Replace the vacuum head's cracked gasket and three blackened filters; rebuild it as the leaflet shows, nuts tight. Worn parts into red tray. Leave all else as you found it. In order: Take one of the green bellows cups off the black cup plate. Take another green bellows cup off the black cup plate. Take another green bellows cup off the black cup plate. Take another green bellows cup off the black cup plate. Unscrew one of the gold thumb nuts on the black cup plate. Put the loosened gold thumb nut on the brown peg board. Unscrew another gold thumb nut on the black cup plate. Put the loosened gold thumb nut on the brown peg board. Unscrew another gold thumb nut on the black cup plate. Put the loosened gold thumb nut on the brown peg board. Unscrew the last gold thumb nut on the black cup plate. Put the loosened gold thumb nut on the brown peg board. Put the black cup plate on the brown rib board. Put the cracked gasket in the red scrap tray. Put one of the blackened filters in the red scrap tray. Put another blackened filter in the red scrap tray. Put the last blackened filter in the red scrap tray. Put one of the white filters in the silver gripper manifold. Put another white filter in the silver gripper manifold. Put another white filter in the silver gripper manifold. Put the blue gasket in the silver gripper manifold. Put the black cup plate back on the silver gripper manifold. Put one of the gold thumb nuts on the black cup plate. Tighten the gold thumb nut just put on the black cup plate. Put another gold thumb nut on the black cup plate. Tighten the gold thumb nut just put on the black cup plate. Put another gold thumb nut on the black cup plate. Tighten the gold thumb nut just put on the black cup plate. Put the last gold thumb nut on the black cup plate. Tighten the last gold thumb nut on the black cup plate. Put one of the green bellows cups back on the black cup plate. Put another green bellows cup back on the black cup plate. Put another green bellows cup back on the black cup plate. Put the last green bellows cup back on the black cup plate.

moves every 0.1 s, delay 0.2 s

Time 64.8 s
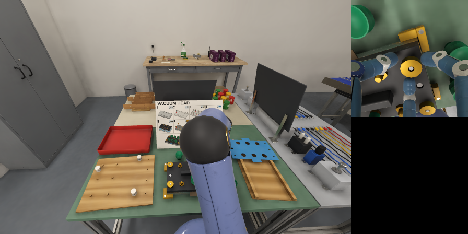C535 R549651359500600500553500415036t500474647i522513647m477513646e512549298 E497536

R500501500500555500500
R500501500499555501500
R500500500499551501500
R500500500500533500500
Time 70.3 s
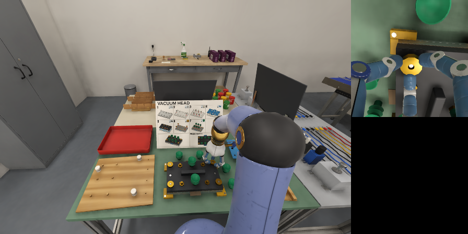C535 R549651359500600501461501408022t500482646i520511646m486509646e540542292 E497536

Ri485489492m517494491
R500500500500500500500
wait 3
R502499499500502500500t500508497i489493495m512496494
R503498499499505500500t500502499i497498499m504499499
R503499499499510500500t500499500i501500500m499500500
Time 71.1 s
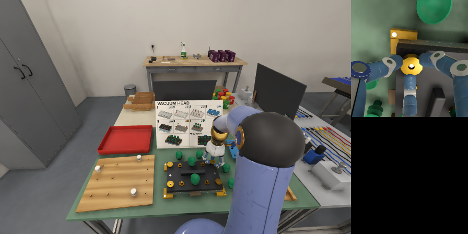C535 R549651359500600501461501408022t500482646i520511646m487509646e540542292 E497536

R502499499500517500500t500499500i501501500m499501500
R501499499500534500500t500498500i502501500m499501499
R501500499500550500500t500498499i502501500m499501499
R500500500500557500500t500497499i503502500m498501499
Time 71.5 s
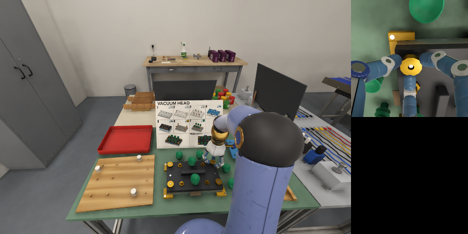C535 R549651359500600500443500418027t500479647i521512646m484511647e539542292 E497536

R500500500500560501500i501501500m498500499
R500500500500560501500i499500500
R500500500500559500500t500499500i498499500m497501500
R500500500500559500500t500499500i499499500m496501500
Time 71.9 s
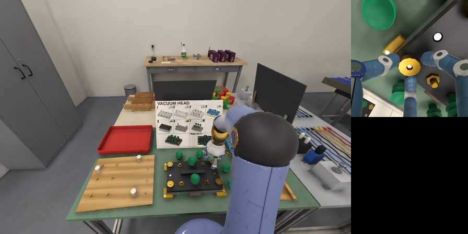C535 R549651359500600500401500490032t500476646i524513646m482512646e537542292 E497536

R500499500500558500500
R500499500500559501500t500499500e490501502
R499500501500559501500t500499501m499501501
R499500501500559500500i500501501
